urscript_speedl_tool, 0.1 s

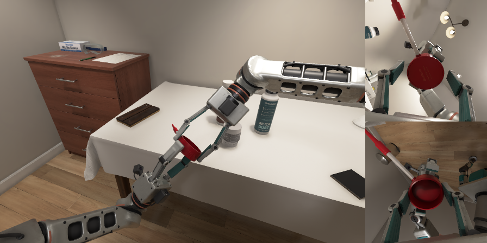R 22 330 410, -66 68 -30, 74 55 -39, 75. L 11 339 405, 66 -68 30, -41 -67 -61, 103. Camera 510, 0 52 85, 100 0 0

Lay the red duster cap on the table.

speedl(in_tool([0.006, 0.008, -0.070, 0.00, 0.00, 0.00]), a=5) # right
rq_move(158) # right
speedl(in_tool([0.002, 0.002, -0.108, 0.00, 0.00, 0.00]), a=5) # left
rq_move(72) # left
